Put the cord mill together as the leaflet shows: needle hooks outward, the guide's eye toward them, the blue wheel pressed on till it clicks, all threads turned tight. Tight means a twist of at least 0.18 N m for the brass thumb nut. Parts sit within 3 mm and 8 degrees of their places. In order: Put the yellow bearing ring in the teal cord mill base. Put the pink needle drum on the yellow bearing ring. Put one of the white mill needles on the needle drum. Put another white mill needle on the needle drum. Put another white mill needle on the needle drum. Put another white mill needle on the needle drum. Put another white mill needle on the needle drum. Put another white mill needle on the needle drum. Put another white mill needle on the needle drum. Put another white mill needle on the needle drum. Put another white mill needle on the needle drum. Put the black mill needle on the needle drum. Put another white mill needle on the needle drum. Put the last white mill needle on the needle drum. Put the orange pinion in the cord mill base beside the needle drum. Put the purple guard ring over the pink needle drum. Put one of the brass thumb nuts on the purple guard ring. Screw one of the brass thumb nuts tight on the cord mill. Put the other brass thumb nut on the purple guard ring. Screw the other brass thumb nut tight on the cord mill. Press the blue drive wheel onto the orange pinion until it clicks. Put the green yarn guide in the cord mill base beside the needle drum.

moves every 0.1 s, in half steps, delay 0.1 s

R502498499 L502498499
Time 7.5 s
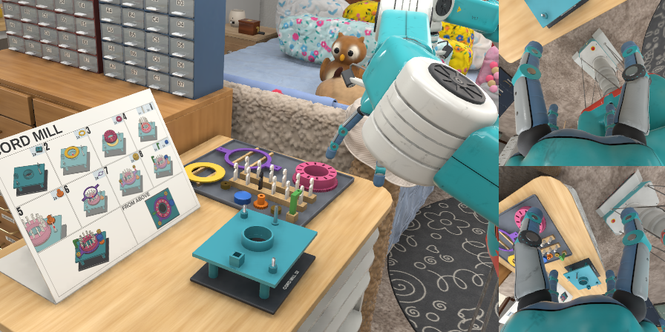C526 R595592520501600500482500402126t500427623i572500623m500572623r428500623e658556549 L559587437500600499519500598126t500573623i573500623m500427623r427500623e549544366

B503500505
B510500518
R497498500 B518501537
R494498499 B524501553
L496498498 B529502562
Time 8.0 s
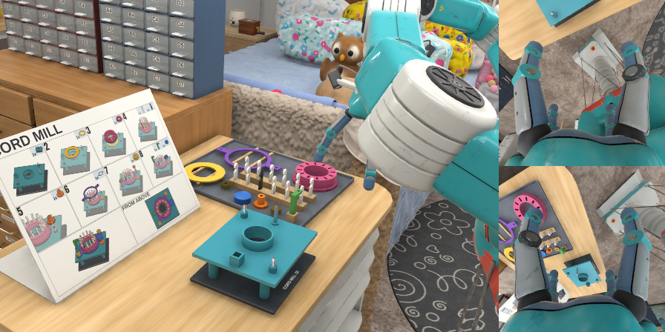C526 R577592516501600500491500400126t500427623i572500623m500572623r428500623e637556552 L550587431500600500510500600126t500573623i573500623m500427623r427500623e545544359

B531504562
B529505553
B523506536
B516508514
R508496503 L508496503 B508510497
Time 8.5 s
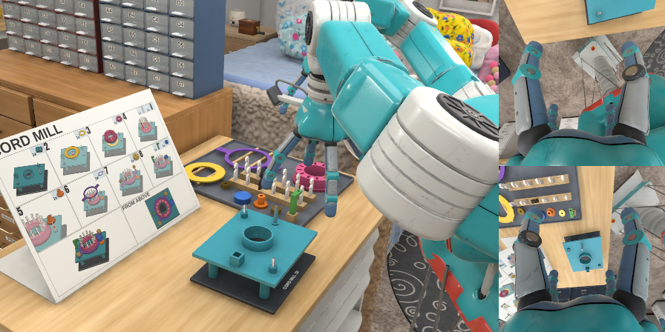C526 R541592504501600500512500401126t500427623i572500623m500572623r428500623e593556551 L532587414501600500489500599126t500573623i573500623m500427623r427500623e544544344

L508496503
hold
hold
hold
B500500500
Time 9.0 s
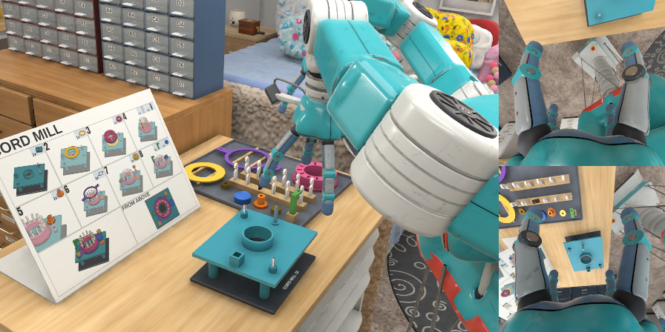C526 R543592505501600500510500401126t500427623i572500623m500572623r428500623e595556551 L532587416500600500490500600126t500573623i573500623m500427623r427500623e542544345

R501496504 L504496500
R500496504498502501500
R490498508496502502500
R486500512496502502500
R483498518497502503500
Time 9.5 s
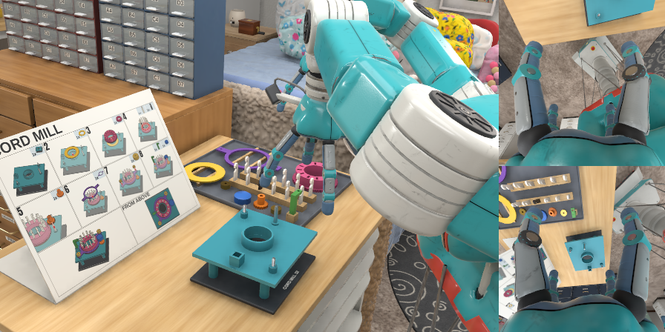C526 R542592507500600498509498400126t500427623i572500623m500572623r428500623e596557552 L533587416500600500491500600126t500573623i573500623m500427623r427500623e542543345

R480498521495504504500e500514504
R476500525493506503500e498518505
R473500528493506503500e498516505
R472502533493506505500e500516504
R469506536493506505500e498518505 L502498499
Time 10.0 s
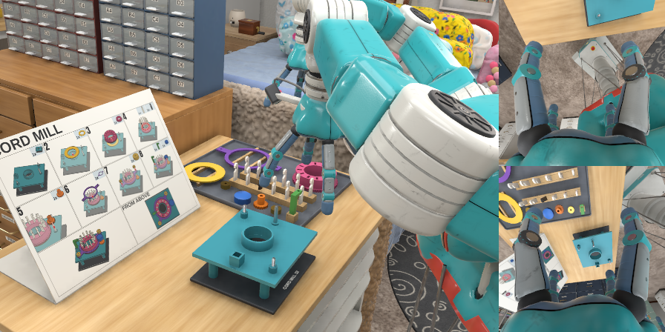C526 R534592514497600492504492400126t500427623i572500623m500572623r428500623e596560553 L533587416500600500491500600126t500573623i573500623m500427623r427500623e542543345

R467510541491506506500e498522505
R465510542491504506500e496524506
R466514544491504504500e493522505
R464518545493506503500e489524505
R461524546493506503500e484530504
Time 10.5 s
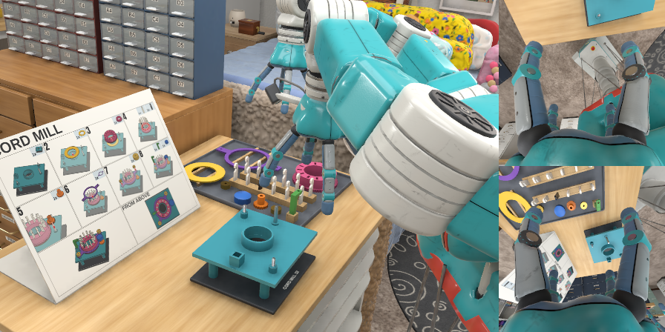C526 R524597525493598484500484401126t500427623i572500623m500572623r428500623e594566554 L533587416500600500491500600126t500573623i573500623m500427623r427500623e542543345

R461528546493504503500e479528502
R462532545494502502500e481526501
R462534544496502502500e478526500
R462536539496502501500e471528499
R461538537e471526497
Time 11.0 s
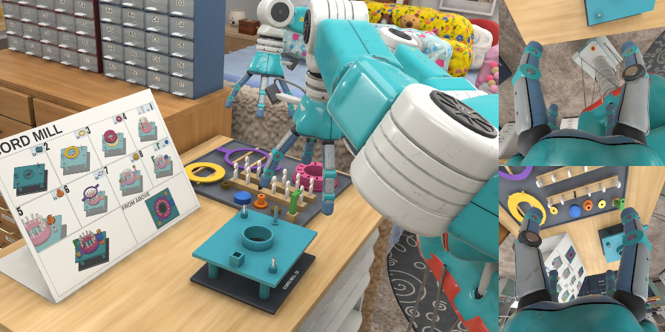C526 R513606536491597478498478403126t500427623i572500623m500572623r428500623e587573554 L533587416500600500490500600126t500573623i573500623m500427623r427500623e542544345

R462540535500498500500
R463538532502498499500e463520493
R464536529504498499500e462512492 Le500498500
R466534527506496498500e463506489 L503498501
R467530524506494498500e461506490
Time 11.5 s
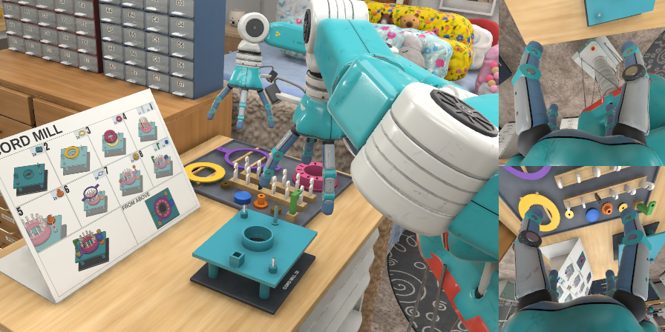C526 R502618545494598479500479402126t500427623i572500623m500572623r428500623e577578552 L533587416500600500490500600126t500573623i573500623m500427623r427500623e542543345

R468524522507494497500e462500487
R470522521510494498500e465496488
R472514522510494498500e469494487
R476510521510496498500e469496487
R478506520510496498500e471492488
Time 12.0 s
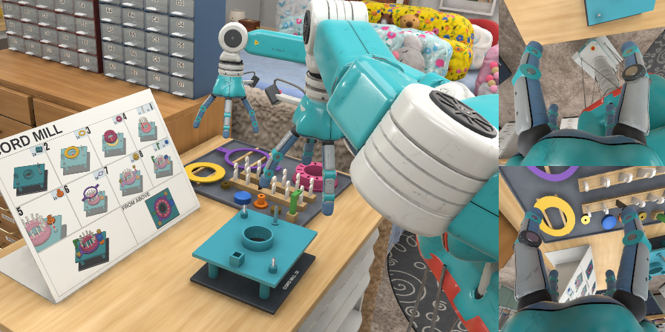C526 R494624550497599487505487401126t500427623i572500623m500572623r428500623e567577548 L533587416500600500490500600126t500573623i573500623m500427623r427500623e542543345

R481502518512494497500e474488489
R483498518512494497500e476492488
R485494517510496498500e481492490
R489494515508498499500e484492492
R492494512506498500500e488490492 Le500500500
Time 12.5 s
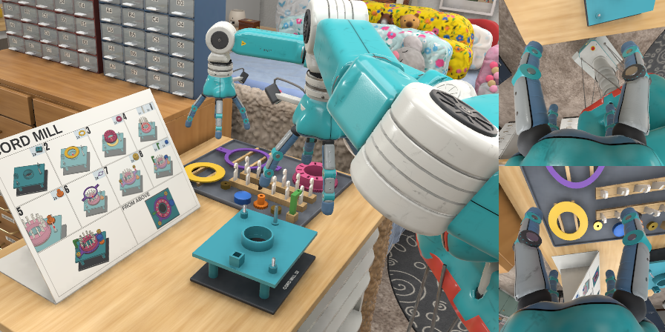C526 R489624555500600496509496401126t500427623i572500623m500572623r428500623e560575544 L533587416500600500490500600126t500573623i573500623m500427623r427500623e542543345

R493494509506496500500e491494493
R495494509506498500500e493494494
R498494505
hold
hold
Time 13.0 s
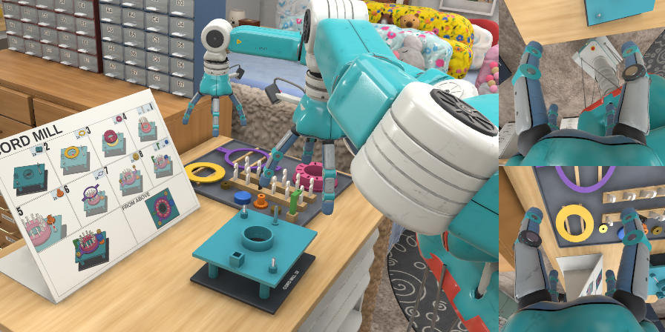C526 R487623557500600500511500401126t500427623i572500623m500572623r428500623e558573543 L533587416500600500490500600126t500573623i573500623m500427623r427500623e542543345

hold
hold
hold
R504494500
hold
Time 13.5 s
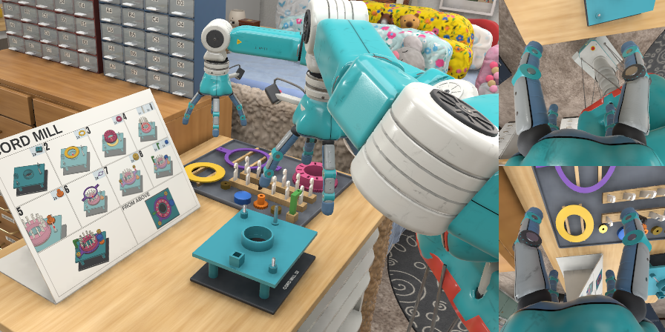C526 R487623557500600500511500401126t500427623i572500623m500572623r428500623e559573543 L533587416500600500490500600126t500573623i573500623m500427623r427500623e542543345

hold
hold
R496510500t500504500i496500500m500496500r504500500 L507498484
R492528501500502500500t500507502i490500503m500490503r510500503 L512496465
R484558502500504500500t500503500i497500500m500497500r503500500 L517496441
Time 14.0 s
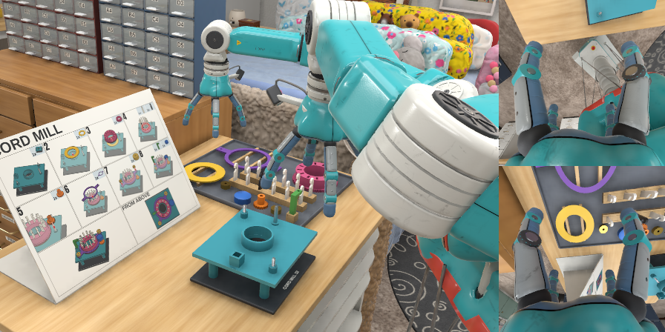C526 R487626557500600500510500401125t500431624i569500624m500569624r431500624e558575542 L534587412500600500490500600126t500573623i573500623m500427623r427500623e542543341

R477584503501506502500t500507502i489500503m500489503r511500503 L522496422
R477590501503508501500t500516503i476500503m500476503r524500503 L528496413
R483580500t500501500i498500500m500498500r502500500 L529494411
R492556501500504500500t500494498i509500497m500509497r491500497 L529494411
R499534503 L527496412
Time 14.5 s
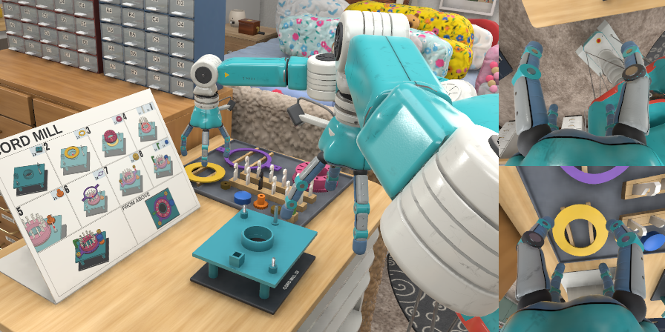C526 R482648557501600500505500400108t500437625i558500626m500558626r442500626e551585537 L541586389500600500490500600126t500573623i573500623m500427623r427500623e545544318

R500514500t500494498 L527494412
L527494412
L526496414
L526496420
L520496442
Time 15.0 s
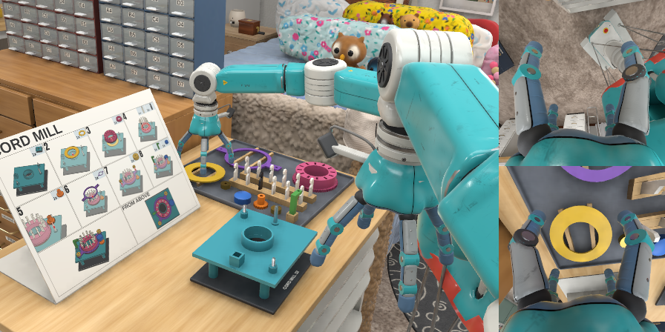C526 R481650557500600500505500400124t500431623i568500623m500568623r432500623e550586537 L548586366500600500490500600126t500573623i573500623m500427623r427500623e556546295

L514496464
R501498502 L506496483
hold
hold
hold
hold
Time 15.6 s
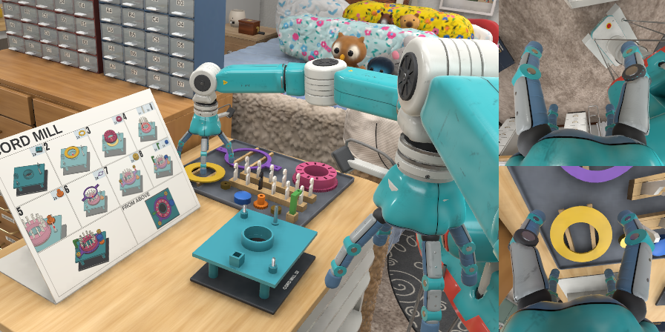C526 R481650558500600500504500400124t500431623i568500623m500568623r432500623e550586537 L549586361501600500490500600126t500573623i573500623m500427623r427500623e559547291

hold
L503496501
hold
L503496501
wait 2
R501510502
R501522502
R500530500
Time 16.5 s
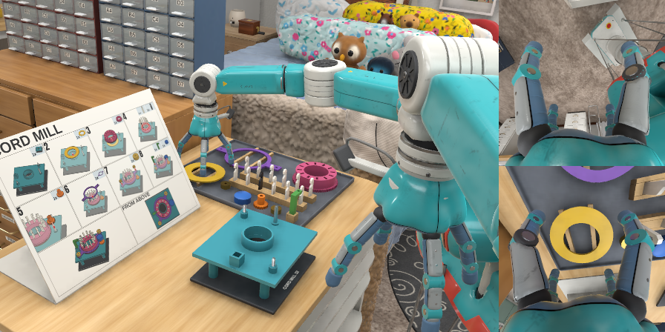C526 R481652558500600500504500400124t500431623i568500623m500568623r432500623e550588536 L549585361500600500490500600126t500573623i573500623m500427623r427500623e559547291

R500530500
R502526499
R502518499501500502500
R500508500
hold
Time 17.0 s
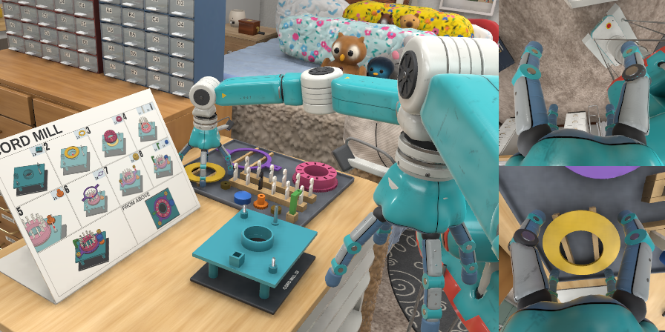C526 R481659558500600500505500400124t500431623i568500623m500568623r432500623e549591535 L549585361501600500490500600126t500573623i573500623m500427623r427500623e559547291

hold
hold
Rt500506500i495500500m500496500r505500500
hold
Rm500496500
R503498501t500503500i496500500m500496500r504500500
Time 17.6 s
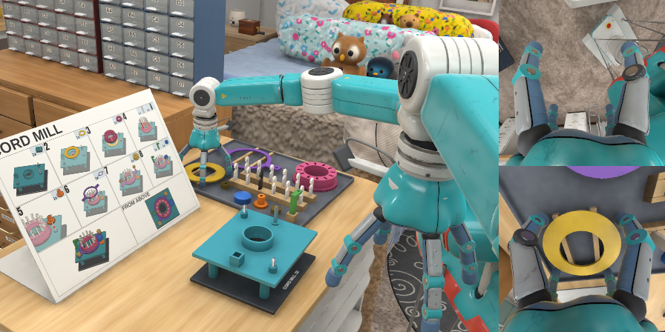C526 R481659558500600500504500400114t500437623i564500623m500564623r436500623e549591535 L549585361501600500490500600126t500573623i573500623m500427623r427500623e559547291

Ri496500500m500496500r504500500
Rt500502500i496500500m500496500r504500500
Rt500502500i496500500m500496500r504500500
Rt500503500i501500500m500496500r499500500
Rt500499500i499500500m500499500r501500500
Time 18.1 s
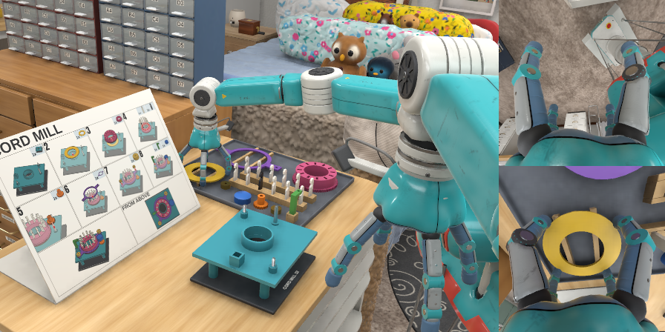C526 R481659558500600500504500400108t500439623i561500623m500560623r439500623e549591535 L549585361501600500490500600126t500573623i573500623m500427623r427500623e559547291

Rt500503501i492500501m500493501r508500501
Rt500504501
Rt500506501m500492501
R500488500i492500501r508500501
R502474499
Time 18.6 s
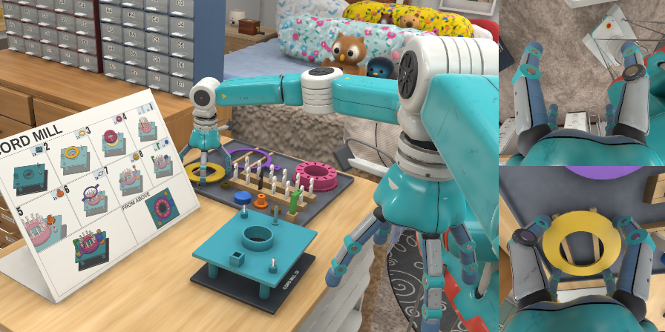C526 R481658558500600500504500400106t500440624i560500623m500559623r440500623e549591535 L549585361501600500490500600126t500573623i573500623m500427623r427500623e559547291

R502460499
R502450499
R507440495500496500500
R514434486500490500500
R527436472500482500500
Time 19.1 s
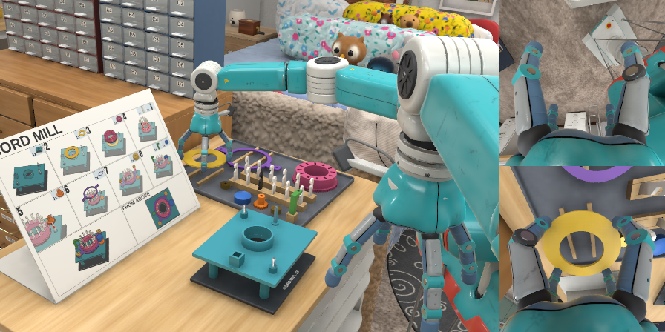C526 R482645556500600501508501400106t500440624i560500623m500559623r440500623e553584539 L549585361501600500490500600126t500573623i573500623m500427623r427500623e559547291

R545442452500470500500
R566454433499456498500
R581470418499444498500
R585480405497438499500
R581484396497436499500
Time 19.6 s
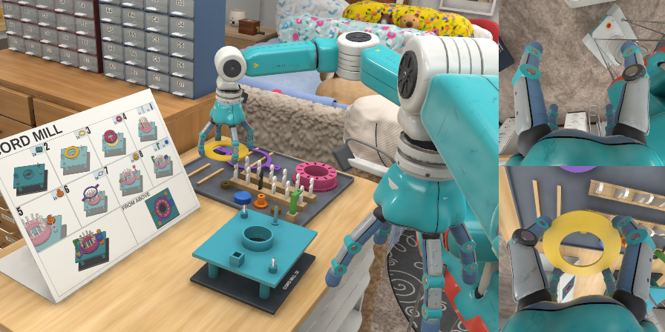C526 R500634538499600501549501413106t500440624i560500623m500559623r440500623e572571549 L549585361501600500490500600126t500573623i573500623m500427623r427500623e559547291

R571484392499436498500
R559484385499434498500
R549484381497432499500
R538484375497432499500
R526482371499434498500
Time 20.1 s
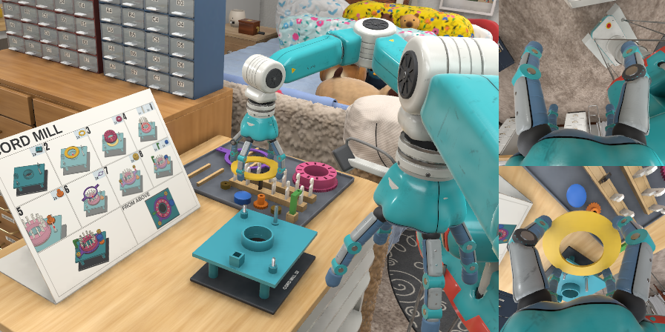C526 R516630507500600500591500458106t500440624i560500623m500559623r440500623e574567550 L549585361501600500490501600126t500573623i573500623m500427623r427500623e559547291

R513482372499436498500e425538474
R505484373497436499500e411540461
R498484372498438501500e400544443
R496496383500444500500e406542439 Le504496499
R497518406500456500500
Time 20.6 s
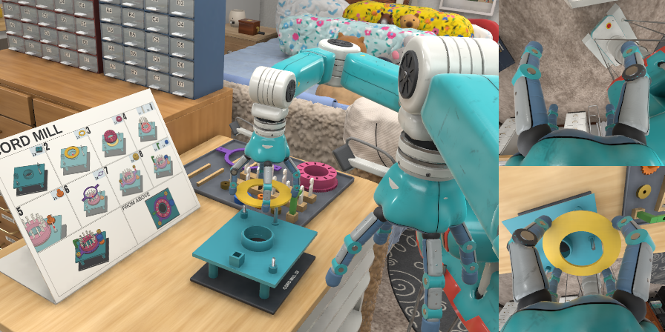C526 R518627473500600500599500516106t500440624i560500623m500559623r440500623e550579537 L549585361501600500490500600126t500573623i573500623m500427623r427500623e559546291

R499530438500472500500
R501530471500486500500
R501522493
R501510502498500501500
hold
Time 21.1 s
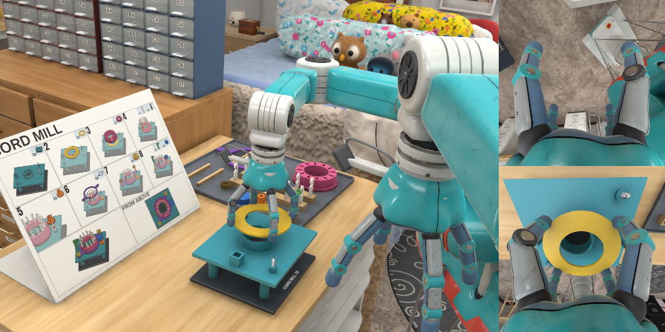C526 R518634464500600500596500529106t500440624i560500623m500559623r440500623e544584532 L549585361500600500490500600126t500573623i573500623m500427623r427500623e559546291

hold
R502498499
hold
hold
hold
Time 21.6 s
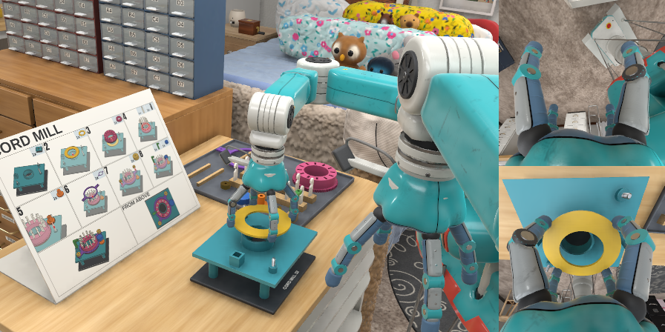C526 R517634464500600500596500529106t500440624i560500623m500559623r440500623e545584532 L549585361501600500490500600126t500573623i573500623m500427623r427500623e559546291

R497500493499500503500
R493502488
R494500490
hold
R500498500
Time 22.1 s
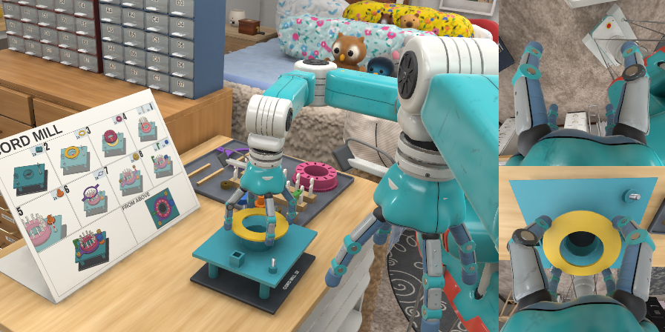C526 R516635462499600499596501529106t500440624i560500623m500559623r440500623e543585530 L549585361501600500490500600126t500573623i573500623m500427623r427500623e559546291

hold
hold
hold
hold
R503508501499500503500
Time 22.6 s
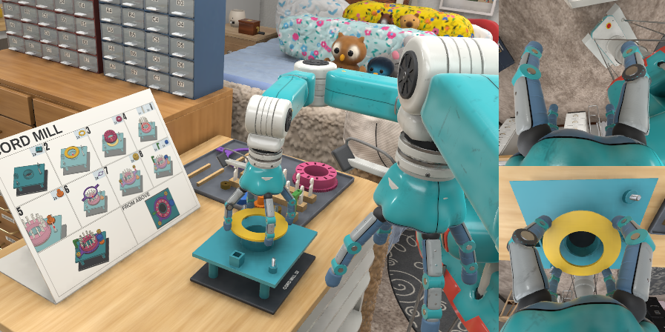C526 R516635462499600499596501529106t500440624i560500623m500559623r440500623e543585530 L549585361501600500490500600126t500573623i573500623m500427623r427500623e559546291

R503518501
R501524502
R500526500
R502524499
R502518499
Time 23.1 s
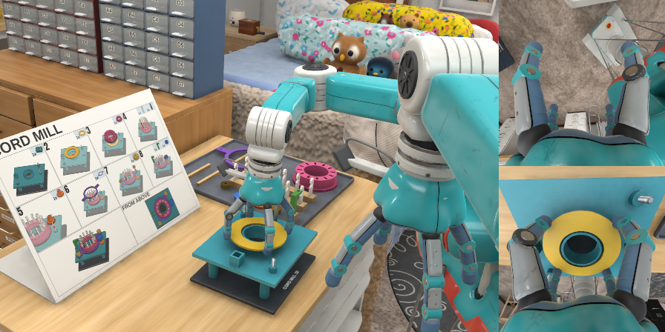C526 R516642463498600499596502529106t500440624i560500623m500559623r440500623e544589531 L549585361501600500490500600126t500573623i573500623m500427623r427500623e559546291

R502508499
R502502499
hold
hold
Rt500502500i496499500m500496500r504499500
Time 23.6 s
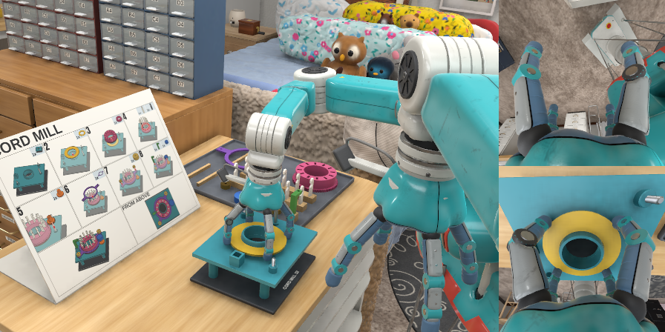C526 R516643462498600499596502529106t500440624i560500623m500559623r440500623e544590531 L549585361500600500490500600126t500573623i573500623m500427623r427500623e559546291

Rt500501500i500500501m500501500r500500501
Rt500498500i502500500m500502500r498500500
Rt500497500i503500500m500503500r497500500
Rt500496500i504500500m500504500r496500500
Rt500493500i507500500m500508500r493500500
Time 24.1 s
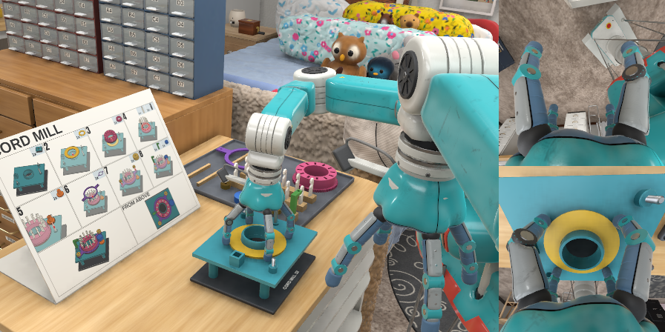C526 R516643462498600498596502529112t500436623i563500623m500562623r437500623e544590531 L549585361501600500490500600126t500573623i573500623m500427623r427500623e559546291

Rt500495500m500508500
Rm500505500
Rm500501500
hold
R501486502
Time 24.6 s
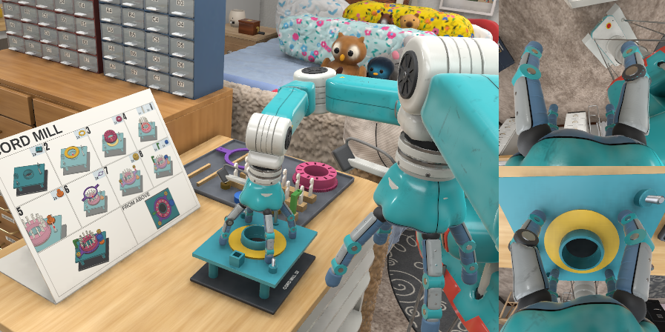C526 R516643462498600498596502529125t500431623i569500623m500569623r431500623e544590531 L549585361501600500490500600126t500573623i573500623m500427623r427500623e559546291

R501470502
R506450510500502500500
R514434529500504500500
R527442560500508500500
R542470593500514500500
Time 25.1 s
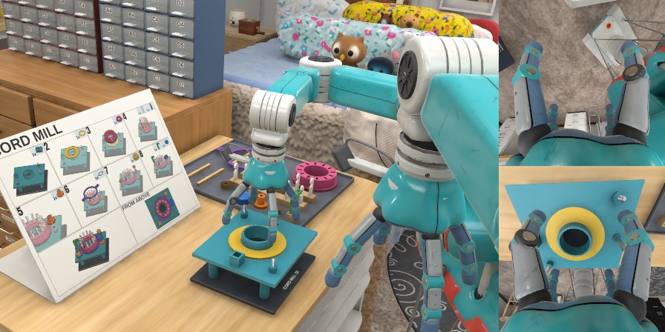C526 R519631470498600499597502526124t500431623i569500623m500569623r431500623e550581537 L549585361501600500490500600126t500573623i573500623m500427623r427500623e559546291

R551494615500518500500
R552504623499520498500
R553508625499520498500
R554510627502518499500
R554510627502518499500
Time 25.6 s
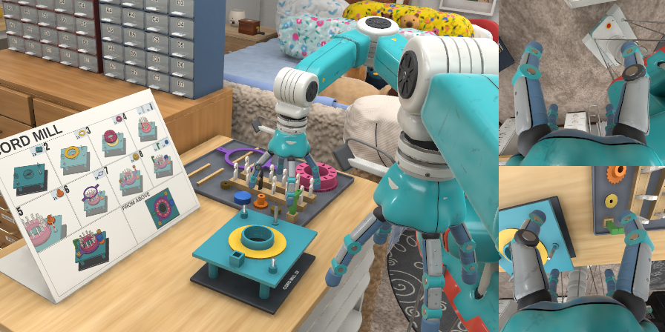C526 R532633503498600499600502508124t500431623i569500623m500569623r431500623e585559551 L549585361501600500490500600126t500573623i573500623m500427623r427500623e559546291

R555510626502520499500 L502498499
R554510627502520499500e578420469
R554510627500518500500e562444471
R554510627500518500500e547462477
R554510629502520499500
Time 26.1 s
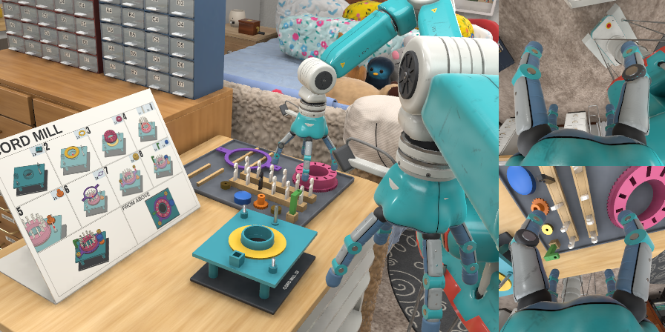C526 R546637537499600499599501490124t500431623i569500623m500569623r431500623e605539543 L549585361501600500490500600126t500573623i573500623m500427623r427500623e559546291

R549518616502518499500
R543536597502514499500
R528544564502508499500
R514540529502504499500
R506524509
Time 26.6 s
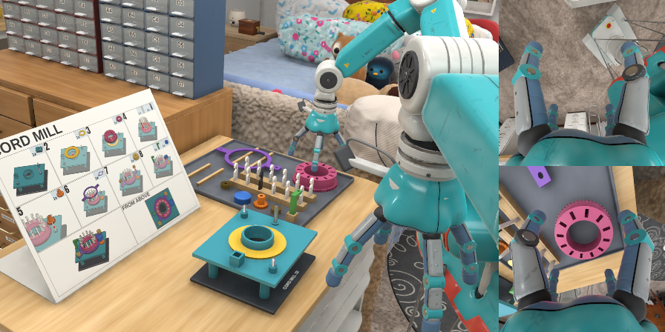C526 R555646559499600500598501479124t500431623i569500623m500569623r431500623e605540544 L549585361501600500490500600126t500573623i573500623m500427623r427500623e559546291

R503510501
hold
R499498498
R499498498
hold
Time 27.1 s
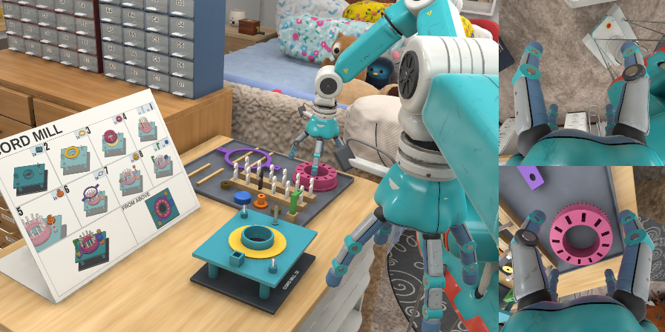C526 R555648559499600500598501479124t500431623i569500623m500569623r431500623e604541545 L549585361500600500490500600126t500573623i573500623m500427623r427500623e559546291

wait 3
R500498500
hold
R500498500
hold
hold
R499508498
R501520497499500498500
R501528497
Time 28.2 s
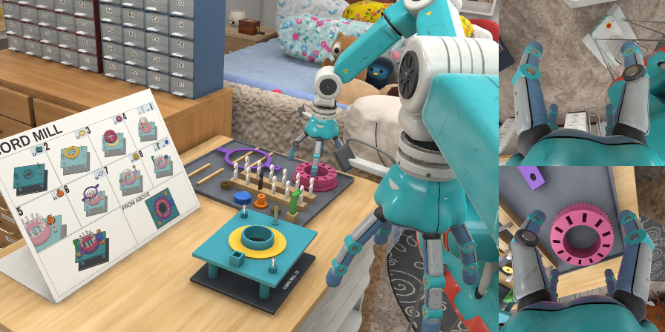C526 R555649559499600500598501479124t500431623i569500623m500569623r431500623e603543546 L549585361500600500490500600126t500573623i573500623m500427623r427500623e559546291

R500530500
R500524500
R502516499
R502508499
hold
